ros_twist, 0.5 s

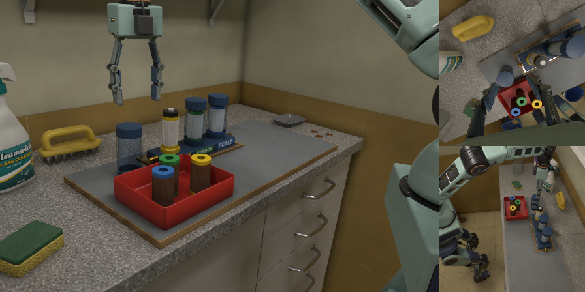R 629 -138 1080, -1 -1 -100, -59 -80 2, 76. Base. Camera 244 553 1268, 25 -90 -36, -95 -29 7

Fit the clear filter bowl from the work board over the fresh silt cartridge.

twist: {linear: {x: 0.017, y: 0.039, z: -0.066}, angular: {x: 0.01, y: -0.01, z: 0.65}}
gripper: {position: 0.076}
cmd_vel: {linear: {x: 0.000, y: 0.000}, angular: {z: 0.000}}
